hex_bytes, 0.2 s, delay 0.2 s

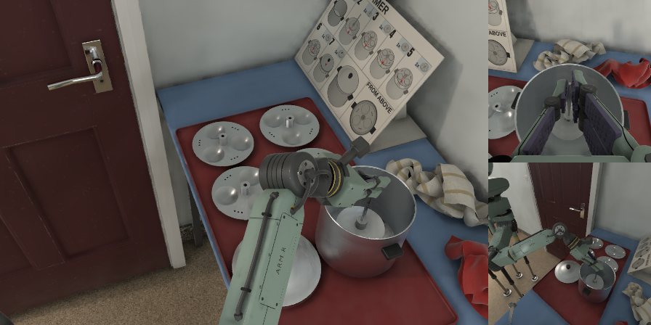R 242 709 567, 71 58 39, 49 -1 -87, 6. Camera 914, 0 75 66, 100 0 0

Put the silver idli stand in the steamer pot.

7F87FF80F7F7803809FF2
